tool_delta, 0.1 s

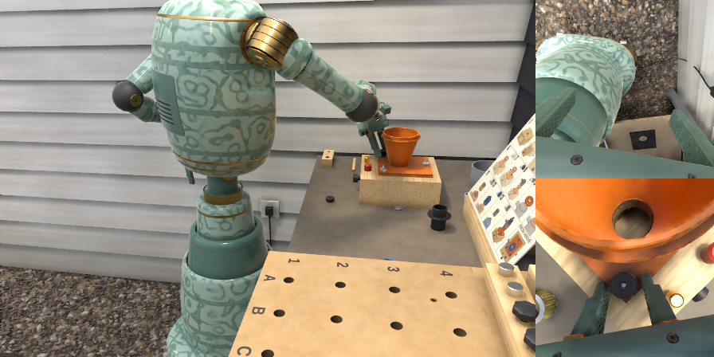R 365 555 1508, 30 91 -29, -71 1 -70, 38. L -267 667 1626, 10 99 -5, 57 -1 82, 110. Base. Camera 1395, -1 39 92, 100 4 0

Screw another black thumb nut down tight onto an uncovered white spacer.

R501506478500500500500 L500500500 B500500500
